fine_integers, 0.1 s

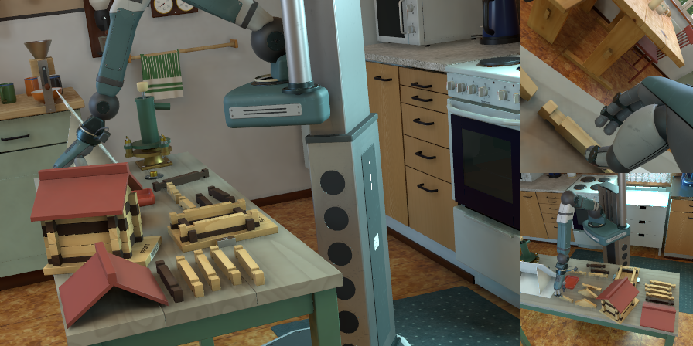R 543 273 57, -4 -4 -100, 87 50 -5, 25, tips 15 27 124, 23 67 125, 6 67 125. Base. Camera -647 1902 550, 37 -89 -24, -93 -36 -11
54289,27303,5702,-15640,-27082,785,2519,1544,2676,12414,2341,6669,12514,643,6720,12526,0,0,0

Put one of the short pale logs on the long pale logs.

54342,27607,3031,-15649,-27096,790,1687,1544,3076,12414,2342,6269,12514,643,6220,12526,-34,1,-2
